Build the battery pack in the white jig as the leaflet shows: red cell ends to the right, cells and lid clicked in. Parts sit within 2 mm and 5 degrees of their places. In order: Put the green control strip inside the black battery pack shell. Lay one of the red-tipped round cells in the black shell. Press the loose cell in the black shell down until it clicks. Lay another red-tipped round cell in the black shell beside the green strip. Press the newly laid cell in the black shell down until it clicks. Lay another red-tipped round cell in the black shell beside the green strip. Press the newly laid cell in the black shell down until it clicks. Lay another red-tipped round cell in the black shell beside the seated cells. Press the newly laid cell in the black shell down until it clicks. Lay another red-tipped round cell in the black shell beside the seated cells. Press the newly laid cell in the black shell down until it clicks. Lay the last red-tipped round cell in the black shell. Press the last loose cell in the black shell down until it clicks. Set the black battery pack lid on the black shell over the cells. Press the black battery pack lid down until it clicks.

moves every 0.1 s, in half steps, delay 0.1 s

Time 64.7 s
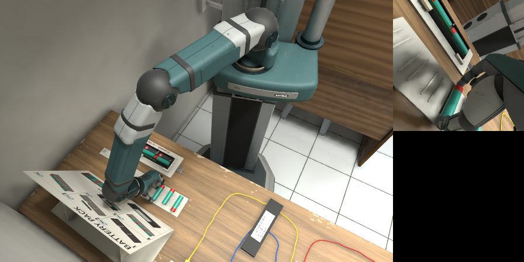C556 R457753349523596486551500586040t515509625i515584625m507544568e473629362

R499482503498500501500t501517498m500500497
R495460515488496502500
R488444530477490506500m500500497
R482450549462482512500
R477464564453472517500
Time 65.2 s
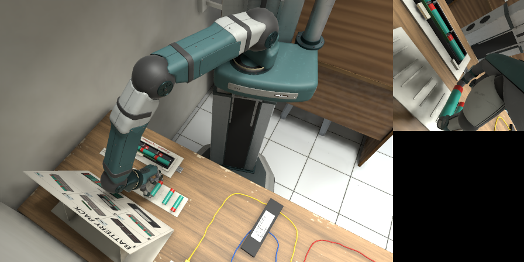C556 R455746352521595478548509587040t515509624i515584625m507544564e471617365

R476476568453468524500
R476486567458466530500
R477494564464462535500
R476498562470460539500
R475500560477460543500
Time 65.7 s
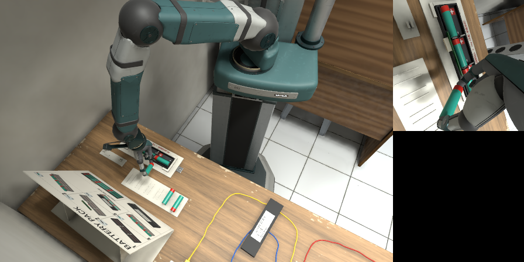C556 R448740369512584446513552584039t515509624i514584625m507544563e466596384

R475504560485460546500
R474506561492458548500
R474506561499460549500
R475506560505460549500
R477508558512462549500
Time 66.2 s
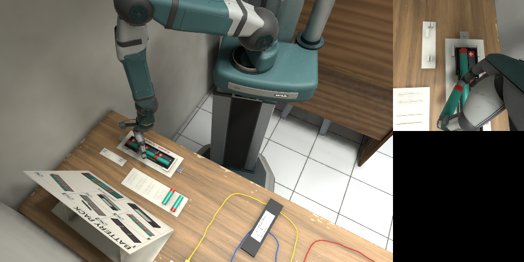C556 R441740385501579439458556572039t515509624i514584625m507544563e462596399

R478510555518464549500
R479512553524466547500
R482514549527470543500
R484514542525476538500
R488512530519484527500
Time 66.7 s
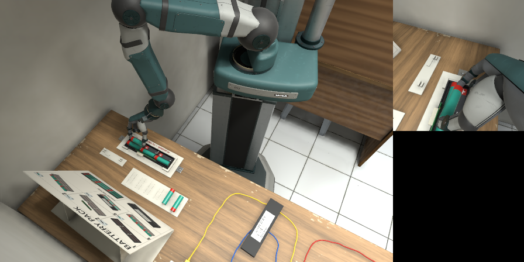C556 R434743400484586451419517557040t515509624i514584625m507544563e456607410

R494508517513490517500
R496504508
R499502503501500504500
hold
R500500500500500500500
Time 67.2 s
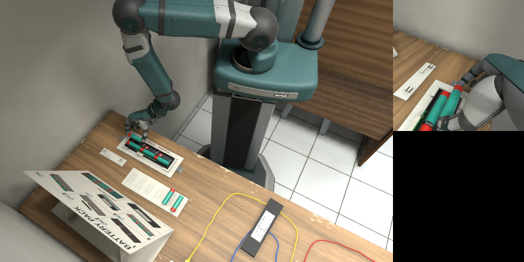C556 R432744404475588459414499550040t515509624i514584625m507544563e454613414

R500504500
R500514500
R499524498497502499500
R499524498t499517498i502483498m500501499
R500518500t500512499i502488499m500501500
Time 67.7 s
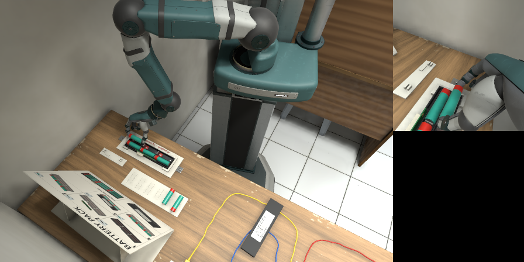C556 R432747404475587458414500551040t515509624i514584625m507544563e454616414

R501512502t500503500i500497500m500500501
R503508501t501499500i499502500m500499501
R500504500t501497500i499504500m500499500
Rt501496500i500506500
Rt500494500i500506500m500499505
